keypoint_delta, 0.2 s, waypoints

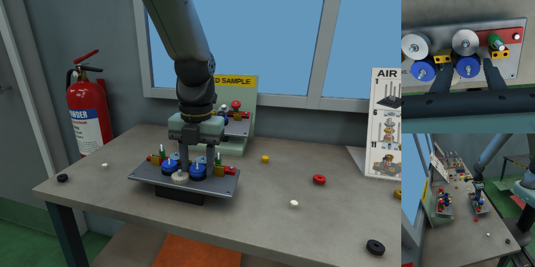R -11 270 436, 0 100 -1, 95 -1 -31, 47. Base. Camera 345, 0 39 92, 100 1 0

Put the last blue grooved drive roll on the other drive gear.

R500500500496500501504500498 B500500500
